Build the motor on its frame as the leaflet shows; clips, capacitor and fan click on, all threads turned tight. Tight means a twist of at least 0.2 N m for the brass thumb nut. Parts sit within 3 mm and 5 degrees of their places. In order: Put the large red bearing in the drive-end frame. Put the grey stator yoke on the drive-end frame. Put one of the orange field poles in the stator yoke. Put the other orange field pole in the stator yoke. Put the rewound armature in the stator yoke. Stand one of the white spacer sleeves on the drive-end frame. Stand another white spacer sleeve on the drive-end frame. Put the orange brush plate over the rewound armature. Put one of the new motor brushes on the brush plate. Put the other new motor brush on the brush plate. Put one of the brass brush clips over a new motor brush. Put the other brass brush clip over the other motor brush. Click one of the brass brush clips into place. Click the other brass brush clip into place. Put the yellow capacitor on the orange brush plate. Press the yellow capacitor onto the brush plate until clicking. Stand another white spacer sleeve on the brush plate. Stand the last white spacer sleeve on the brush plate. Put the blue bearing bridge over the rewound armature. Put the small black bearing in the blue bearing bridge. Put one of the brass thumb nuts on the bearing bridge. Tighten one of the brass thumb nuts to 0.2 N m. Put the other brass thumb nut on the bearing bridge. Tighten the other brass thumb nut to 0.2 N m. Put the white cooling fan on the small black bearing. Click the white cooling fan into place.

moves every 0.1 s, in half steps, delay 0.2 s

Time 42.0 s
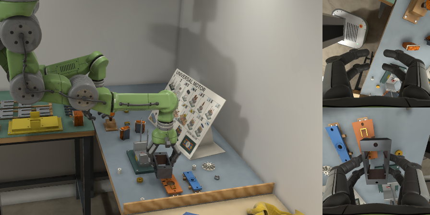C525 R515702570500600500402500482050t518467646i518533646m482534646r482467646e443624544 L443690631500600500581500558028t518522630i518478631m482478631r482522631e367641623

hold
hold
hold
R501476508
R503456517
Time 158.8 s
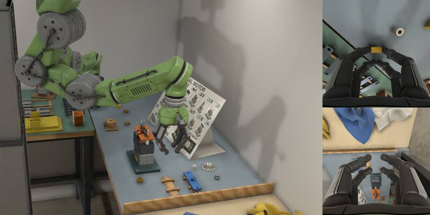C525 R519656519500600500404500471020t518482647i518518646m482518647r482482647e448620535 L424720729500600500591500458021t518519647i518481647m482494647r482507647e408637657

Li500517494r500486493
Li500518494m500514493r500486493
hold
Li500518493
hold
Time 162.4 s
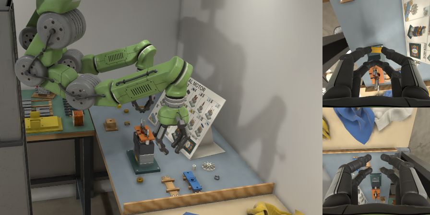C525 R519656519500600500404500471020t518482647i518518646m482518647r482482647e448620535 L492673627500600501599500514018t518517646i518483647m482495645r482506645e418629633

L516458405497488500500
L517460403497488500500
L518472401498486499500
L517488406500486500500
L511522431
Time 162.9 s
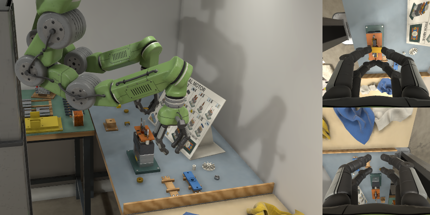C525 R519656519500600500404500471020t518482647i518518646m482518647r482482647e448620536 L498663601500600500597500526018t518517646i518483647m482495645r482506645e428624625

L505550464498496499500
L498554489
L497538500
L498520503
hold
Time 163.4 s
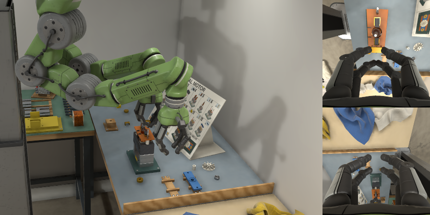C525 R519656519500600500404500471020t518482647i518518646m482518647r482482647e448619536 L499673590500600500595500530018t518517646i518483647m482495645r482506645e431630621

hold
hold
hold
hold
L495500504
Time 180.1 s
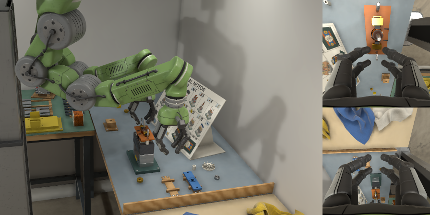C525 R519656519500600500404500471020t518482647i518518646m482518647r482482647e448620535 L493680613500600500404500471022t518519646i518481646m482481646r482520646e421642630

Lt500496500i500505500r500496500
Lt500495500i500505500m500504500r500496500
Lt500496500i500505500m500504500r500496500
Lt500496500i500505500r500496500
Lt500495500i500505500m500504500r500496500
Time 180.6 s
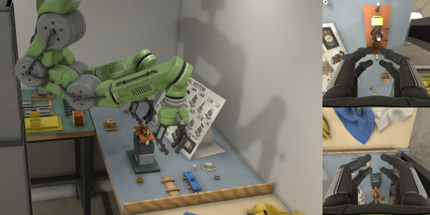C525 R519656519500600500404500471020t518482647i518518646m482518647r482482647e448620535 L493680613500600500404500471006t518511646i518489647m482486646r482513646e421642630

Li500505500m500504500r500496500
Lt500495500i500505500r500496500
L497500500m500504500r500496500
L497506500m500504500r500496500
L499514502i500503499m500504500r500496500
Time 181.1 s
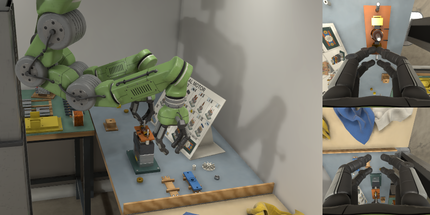C525 R519656519500600500404500471020t518482647i518518646m482518647r482482647e448620535 L493680613500600500404500471000t518506647i518493648m482491646r482508646e421642630

L499518502t500496498i500506497m500502499r500497499
L496522502t501493497i500511496m500507497r500493497
L496528502t501488495i500516492m500513493r500487493
L496534502t500486494i500519491m500516492r500484492
L496534502t500487494
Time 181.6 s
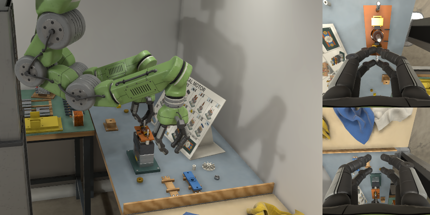C525 R518656519500600500404500471020t518482647i518518646m482518647r482482647e449620535 L493681613501600499404501471000t518506646i518495646m482493646r482506646e421643630

L498528503
L498510503
L498490503
L499488502
L497490500
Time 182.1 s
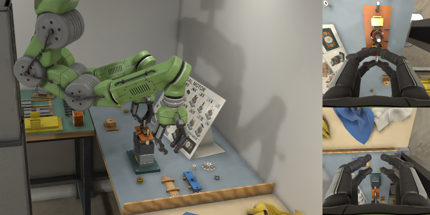C525 R518656519500600500404500471020t518482647i518518646m482518647r482482647e448620535 L493681613501600499404500471000t518505646i518494646m482494646r482505646e421643630

hold
hold
hold
hold
L500500503
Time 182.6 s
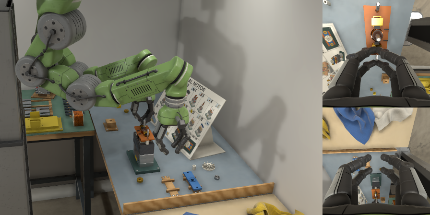C525 R518656519500600500404500471020t518482647i518518646m482518647r482482647e448620535 L492680613500600500404500471000t518505646i518494647m482494646r482505646e421642630

Lt500494497i500510496m500506497r500494497
Lt500496499i500506498m500502499r500498499
Lt500497499
Lt500496498i500506497
hold
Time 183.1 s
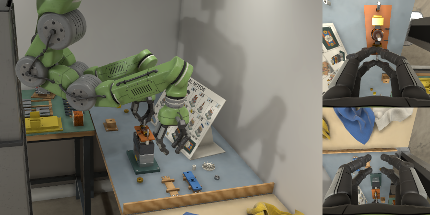C525 R519656519500600500404500471020t518482647i518518646m482518647r482482647e448620535 L493680614500600500404500471000t518506647i518494647m482493646r482506646e421642630

L499488502t500496497
L499470502t500497498i500505497
L500452497
L501442488
L506450472i500505498
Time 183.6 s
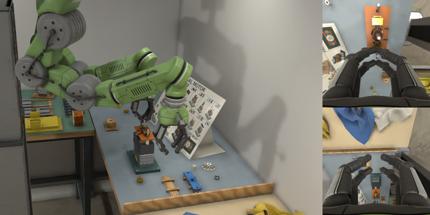C525 R519656519500600500404500471020t518482647i518518646m482518647r482482647e448620535 L493676614500600500404500471000t518506646i518494647m482493646r482506646e422639630

L512474450500498500500
L519492434
L521498428
L520506433t500497498i500504498
L517516443
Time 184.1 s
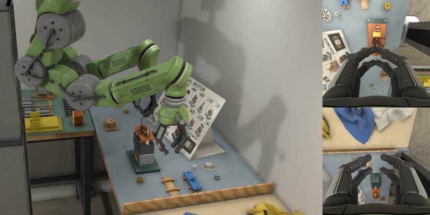C525 R519656519500600500404500471020t518482647i518518646m482518647r482482647e448620535 L496668602500600500405500470000t518506646i518494646m482493646r482506646e429633624

L510530463
L502544484
L497544498
L496530502
L498518503
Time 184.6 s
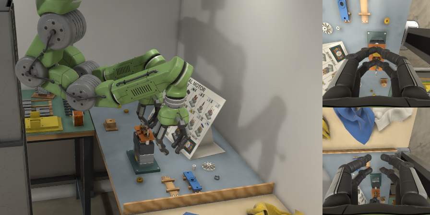C525 R519656519500600500404500471020t518482647i518518646m482518647r482482647e448620535 L500676591500600500405500470000t518506646i518494646m482493646r482506646e433639621

L498516503
L497516500t500498498
L497516500t500498498
L497514500t500498499
L496518502
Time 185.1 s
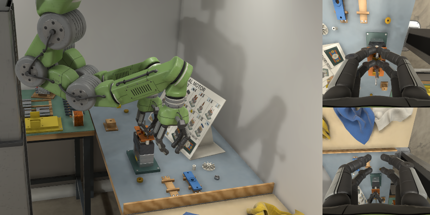C525 R519656519500600500404500471020t518482647i518518646m482518647r482482647e448620535 L500681591500600500405500470000t518507645i518494646m482493646r482506646e432642621

L496524502
L495528504
L496530502
L496530502r500497500
L496518502
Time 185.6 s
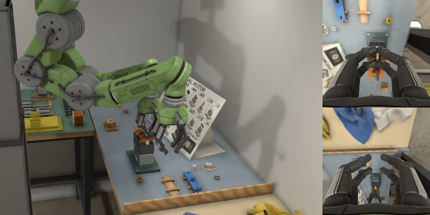C525 R518655519500600500404500471020t518482647i518518646m482518647r482482647e449620535 L500682591501600500405501469000t518507646i518494646m482493645r482506644e433642621

L496496502
L496486502
L498486503
hold
hold
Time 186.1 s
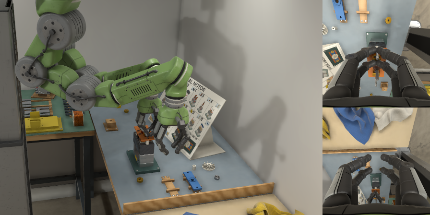C525 R519656519499600500404500471020t518482647i518518646m482518647r482482647e449620535 L500680591500600500405500470000t518507646i518494646m482493646r482506646e433642621

Lr500496499
hold
L499496502i500503499r500497499
L500478503t500503500i500497500m500499500r500502500
L498458509t500513501i500487501m500490501r500511501
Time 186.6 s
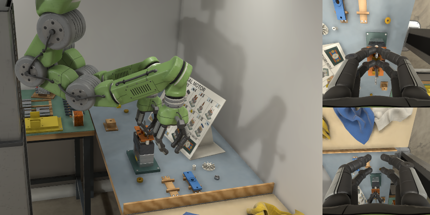C525 R518656519500600500404500471020t518482647i518518646m482518647r482482647e448620535 L500680591500600500405500470000t518507646i518494646m482493646r482506646e433641621

L499436522t500519501i500480501m500484501r500517501
L498426536
L496432562500506500500t500507500i500490500r500509500
L493452584502514501500i500497500
L489470599500522500500t500499500
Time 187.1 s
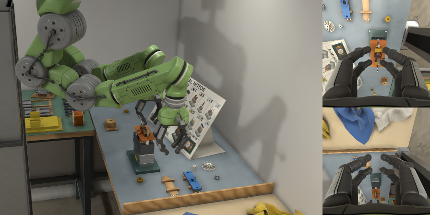C525 R519656519500600500404500471020t518482647i518518646m482518647r482482647e448620535 L500666597500600499405500470033t518525647i518476647m482479647r482521647e432630623

L487486605500526500500i500501500
L488494608502526501500
L486498607503526500500t500499500
L486500607501526498500
L484502605500528500500t500499500i500501500
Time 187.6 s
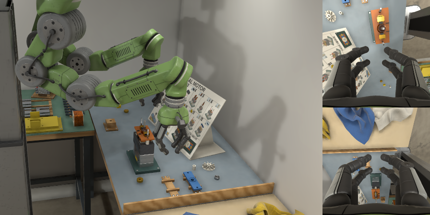C525 R519656519500600500404500471020t518482647i518518646m482518647r482482647e448620535 L497660626500600499400500493033t518525647i518475647m482477647r482523647e425625632

L484504605502532501500
L483510604503536500500
L478516603503542500500
Re500502500 L474524600502548501500e487490518
L470532595502554501500
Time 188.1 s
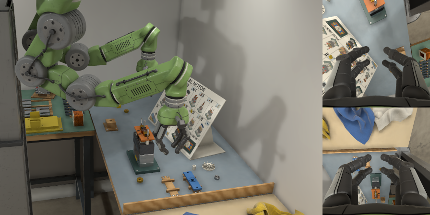C525 R519656519500600500404500471020t518482647i518518646m482518647r482482647e448620535 L494662651501600499402501520032t518524647i518476647m482477647r482523647e421624638

L467538592501562498500
L465548588501568498500
L463552584501572498500
L461556580503576500500
L459558579503578500500
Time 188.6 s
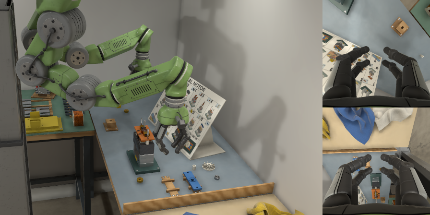C525 R519656519500600500404500471020t518482647i518518646m482518647r482482647e448620535 L486672676500600499427501568032t518524647i518476647m482477647r482523647e418625642

L459558579503578500500
L460558578501578498500
L460558578500578500500
L459558579503578500500
L459558579503578500500
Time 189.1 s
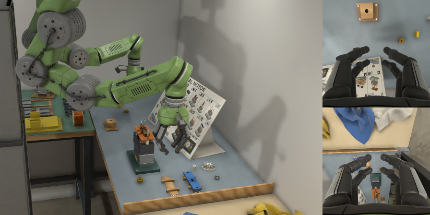C525 R519656519500600500404500471020t518482647i518518646m482518647r482482647e448620535 L476688697500600498488502599032t518524647i518476647m482477647r482523647e418627648

L460558578503578500500
L462558579503578500500
L461558576503576500500
L466550569501570498500
L470542560501560498500
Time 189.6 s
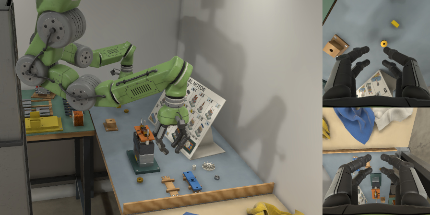C525 R519656519500600500404500471020t518482647i518518646m482518647r482482647e448620535 L465703718499600499556501583032t518524647i518476647m482477647r482523647e420629659

L477532545503546500500
L483522530503530500500
L492508514503516500500
hold
hold
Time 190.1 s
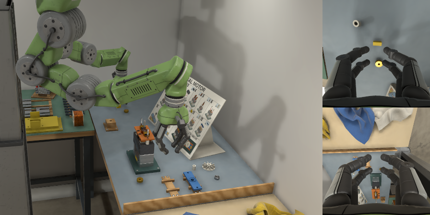C525 R519656520500600500404500471020t518482647i518518646m482518647r482482647e448620535 L459713731500600499586501552032t518524647i518476647m482477647r482523647e422629667

hold
hold
hold
hold
L500498497
hold
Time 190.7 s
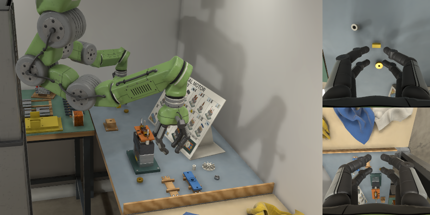C525 R519656519500600500404500471020t518482647i518518646m482518647r482482647e448620535 L459713731500600500586500551032t518524647i518476647m482477647r482523647e422629666

hold
hold
L498512499e500516503
L498526499498498499500
L498528499
L497520500
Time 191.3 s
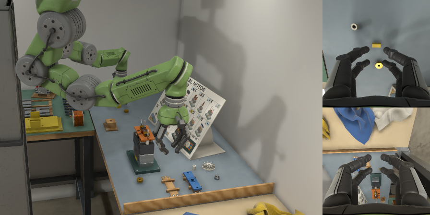C525 R518656519500600500404500471020t518482647i518518646m482518647r482482647e448621535 L459715730500600500586500551032t518524647i518476647m482477647r482523647e422631667

L498516499
L498512499
hold
hold
hold
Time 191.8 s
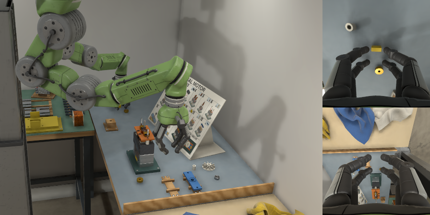C525 R519656519500600500404500471020t518482647i518518646m482518647r482482647e448620535 L459720731500600499585500552032t518524647i518476647m482477647r482523647e422632668

Lt500495500i500506500m500506500r500495500
hold
Lt500495500i500506500m500506500r500495500
Lt500495500i500506500m500506500r500495500
Lt501500500i500501500m500506500r500495500
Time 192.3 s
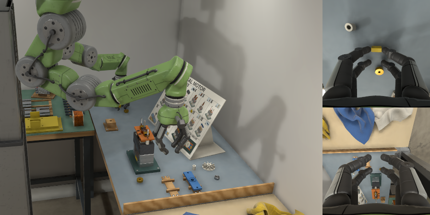C525 R519656519500600500404500471020t518482647i518518646m482518647r482482647e448620535 L459720731500600499585500552022t518519647i518481647m482483647r482518647e422632668

Lm500506500r500495500
Lm500506500r500495500
Li500501499m500506500r500495500
Lt499499500m500506500r500495500
Lm500506500r500494500
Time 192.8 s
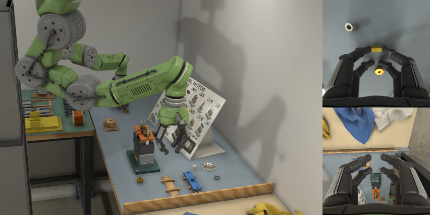C525 R519656519500600500404500471020t518482647i518518646m482518647r482482647e448620535 L459720731500600499585500552022t519520647i518481647m482491647r482511647e422632668

Lr500494500
Lt500497499i500503499m500504498r500497499
Lt500493498i500510497m500510495r500492496
Lt500489496i500516494m500516491r500486492
Lt500488495i500518493m500517491r500484491
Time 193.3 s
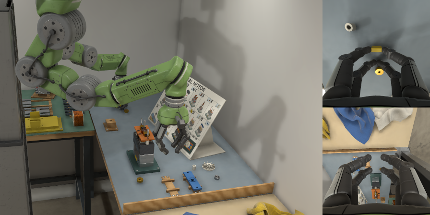C525 R519656519500600500404500471020t518482647i518518646m482518647r482482647e448620535 L459720731500600499585500552020t518518647i518482647m482495647r482507647e422632668

Lt500487495m500517491r500484492
hold
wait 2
Le498518493
hold
hold
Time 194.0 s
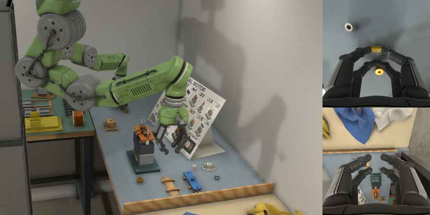C525 R519656519500600500404500471020t518482647i518518646m482518647r482482647e449621535 L459720731500600500585500552019t518517646i518483646m482496646r482507646e422633667

hold
L500480497
L499456494
L504436478500508500500
L507430453500518500500
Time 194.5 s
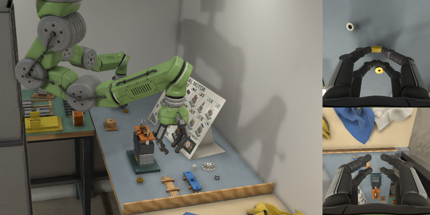C525 R519656520500600500404500471020t518482647i518518646m482518647r482482647e449621535 L459716730500600500585500552019t518517646i518483646m482496646r482507646e421634666

L512444427500528500500
L518464404500536500500
L521482394499542502500
L521492391499544502500
L521496391497542500500
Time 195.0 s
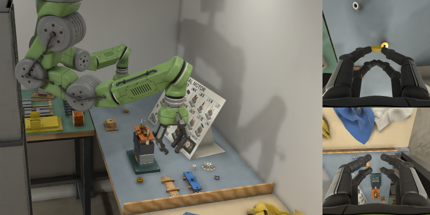C525 R518656519500600500404500471020t518482647i518518646m482518647r482482647e449621535 L463703711500600501596500528019t518517646i518483646m482496646r482507646e416632650

L521492394498542499500
L520486395498542499500
L520480393497542500500
L521474394497542500500
L520468398498542499500
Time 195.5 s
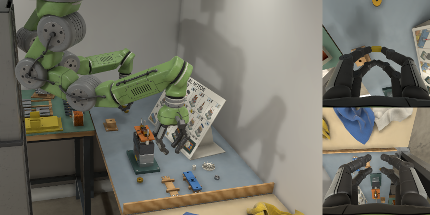C525 R519656519500600500404500471020t518482647i518518646m482518647r482482647e449621535 L469700683500600500600500490019t518517646i518483646m482496646r482507646e407631637

L498500499500500500500
L499500502
hold
hold
L495504494497500500500t500489496i499518493
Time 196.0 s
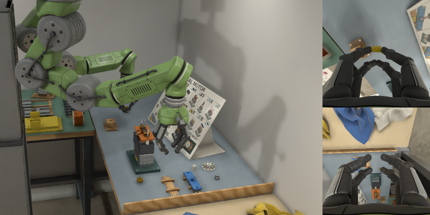C525 R519656519500600500404500471020t518482647i518518646m482518647r482482647e449621535 L471698679500600501599500484019t518517646i518483646m482496646r482507646e406631636

R498500499 L498498499500500500500
R498500499
Lm500516491r500486492
hold
L502500504r500485492
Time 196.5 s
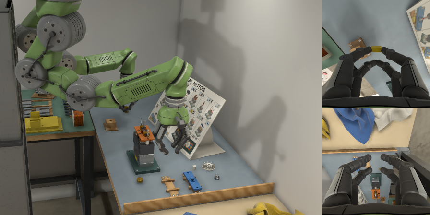C525 R519656519500600500404500471020t518482647i518518646m482518647r482482647e449621535 L471698679500600501599500484019t518518646i518483646m482496646r482507646e406631636

L508500506i499518493m500516492r500484493
L516498512i499518493
L527498517i499518493
L532500524498500499500i499517494
L535498526i498517493
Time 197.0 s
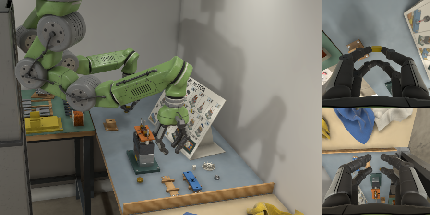C525 R519656519500600500404500471020t518482647i518518646m482518647r482482647e449621535 L475698682500600501599500484019t518518646i518483646m482496646r482507646e410631639

L532498524i498517493
L529498519500500500500i498518493
L516500512i498518493
L506498505i498517493
Li498517493
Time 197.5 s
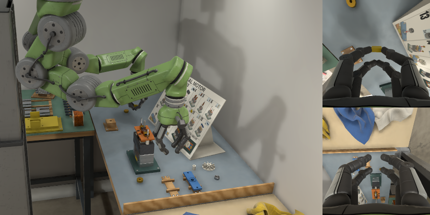C525 R519656519500600500404500471020t518482647i518518646m482518647r482482647e449621535 L483698687500600500599500484019t518518646i518483646m482496646r482507646e418631644

Li498517493
Li498517493
Li498517493
L497494500i498517493
L497476500i498517493
L500454497i498517493
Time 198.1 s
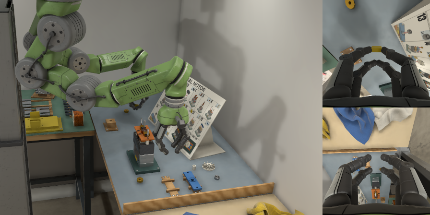C525 R519656519500600500404500471020t518482647i518518646m482518647r482482647e449621535 L483698687500600500599500484019t518518646i518483646m482496646r482507646e418631644

L505434486500504500500i498517493
L513422472500510500500i498517493
L523422455500518500500i498517493e509482494
L532428439499522502500i498517493e515490493
L536438427497526500500i498517493e519490491
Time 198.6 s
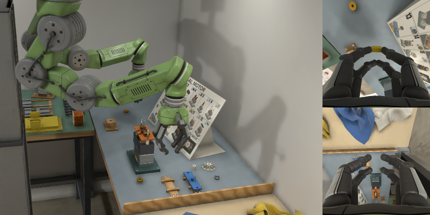C525 R518656519500600500404500471020t518482647i518518646m482518647r482482647e449621535 L485681682501600501597500477019t518518646i518483646m482496646r482507646e419625643

L538444421497528500500i498517493e522488491
L535452416500530500500i498517493e520490487
L528458411500532500500i498517493e516494485
L516468405497534500500i498517493e509496482
Re500498500 L505476402497536500500i498517493e500502480
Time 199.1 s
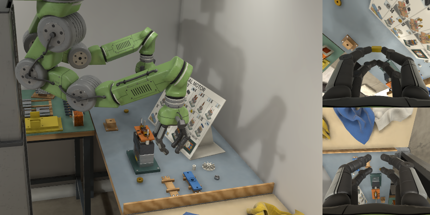C525 R519656519500600500404500471020t518482647i518518646m482518647r482482647e449621535 L494669663500600501590500456019t518518646i518483646m482496646r482507646e423623640

L495484399500536500500i498517493
L488490399500536500500i498517493
L482496400497536500500i498517493
L478498402497536500500i498517493
L476500401497536500500i497517493
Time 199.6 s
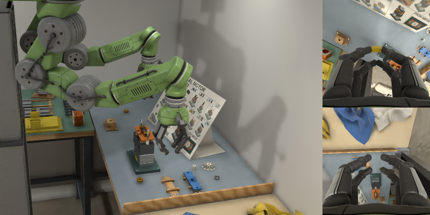C525 R519656519500600500404500471020t518482647i518518646m482518647r482482647e448620535 L495664637500600501570501429019t518518646i518483646m482496646r482507646e420623634

L476500401497536500500i497517493
L476502401497536500500i497517493
L476506405500534500500i497517493
L479514417500528500500i497517493
L483520435497522500500i497517493
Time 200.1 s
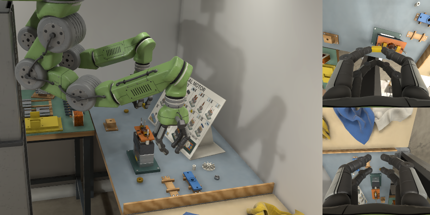C525 R519656519500600500404500471020t518482647i518518646m482518647r482482647e449621535 L489664610500600500543500410019t518518646i518483646m482496646r482507646e417623629

L491526466497512500500i497517493
L496526489i497517493
Li497517493
L499502502498502499500i497517493
Li497517493
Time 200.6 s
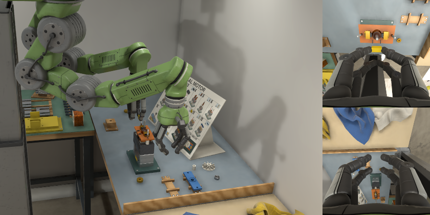C525 R519656519500600500404500471020t518482647i518518646m482518647r482482647e449621535 L486670599500600500531500405018t518518646i518483646m482496646r482507646e418627628

Li497517493
Li497517493
Li497517493
L496500502i497517493
Li497517493
Li497517493
Li497517493
